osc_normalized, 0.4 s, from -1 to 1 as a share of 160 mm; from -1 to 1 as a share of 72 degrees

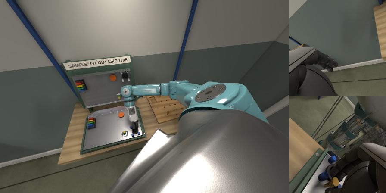R 338 -258 55, 2 3 -100, -79 61 0, 23, tips 15 28 124, 24 65 125, 6 66 125. L 361 302 255, 0 0 -100, -100 0 0, 96, tips 15 12 123, 21 -106 124, 4 -106 125. Base. Head -50 46. Camera 84 -62 633, 45 -53 -72, -76 -65 0

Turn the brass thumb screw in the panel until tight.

[0.000, 0.000, 0.000, 0.000, 0.000, 0.000, 0.69, -0.001, 0.014, 0.000, 0.000, -0.024, 0.000, 0.000, -0.036, 0.000, 0.000, 0.000, 0.000, 0.000, 0.000, 0.000, -1.00, 0.000, 0.000, 0.000, 0.000, 0.000, 0.000, 0.000, 0.000, 0.000, 0.000, 0.000, 0.000, 0.000, 0.000]
